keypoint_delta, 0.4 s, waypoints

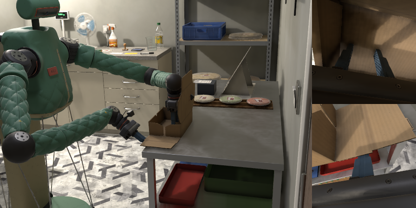R -71 676 1617, 77 58 -27, -33 0 -94, 0. L 74 651 1817, 0 100 0, -32 0 -95, 45. Base. Camera 666, -1 29 96, 100 4 0

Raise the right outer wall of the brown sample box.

R518470500483524507483524507 L500510499500501501500501500 B500500500
